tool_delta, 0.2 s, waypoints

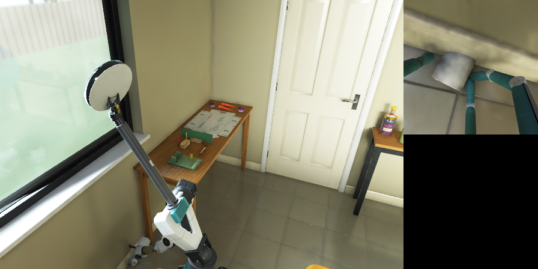R -523 1971 1528, -36 89 27, 61 0 80, 45, tips 0 -72 200, 6 3 200, -6 3 200. Base. Camera 2009, 0 48 87, 100 0 0

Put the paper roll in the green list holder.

R495497510500500500499t500500500i500500500m500500500 B500500500
